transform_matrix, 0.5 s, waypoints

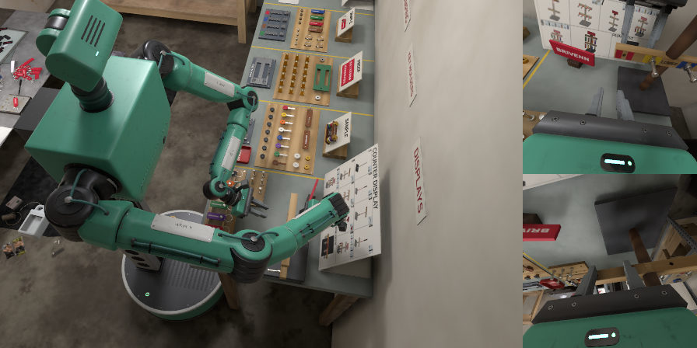R 587 -8 146, -48 0 -88, 1 -100 0, 50. L 464 39 118, 84 -1 -55, -1 -100 0, 24. Base. Camera 538 -515 1299, -8 51 -85, 99 17 1
right matrix: 0.876 0.008 -0.483 0.587 0.008 -1.000 -0.002 -0.008 -0.483 -0.002 -0.876 0.146; gripper: 0.050
left matrix: 0.547 -0.013 0.837 0.464 -0.010 -1.000 -0.009 0.039 0.837 -0.003 -0.547 0.118; gripper: 0.024
base: 0.000 0.000 0.000

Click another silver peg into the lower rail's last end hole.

left matrix: 0.914 0.001 0.405 0.444 0.000 -1.000 0.003 0.114 0.405 -0.002 -0.914 0.099
